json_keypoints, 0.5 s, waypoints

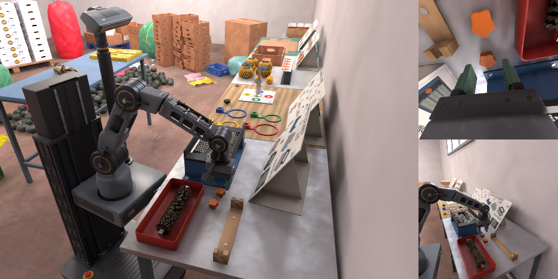R 502 113 61, -1 0 -100, -98 -18 1, 52. Base. Camera 906 -654 757, -44 74 -51, 87 50 -1
{"arm": {"points": [503.1, 112.5, 180.6, 538.1, 119.3, 60.4, 466.9, 105.9, 60.8]}, "base": [0.0, 0.0, 0.000]}

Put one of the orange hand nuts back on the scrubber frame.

{"arm": {"points": [504.8, 113.4, 138.6, 536.5, 119.3, 18.4, 471.7, 107.8, 18.8]}, "base": [0.0, 0.1, 0.000]}
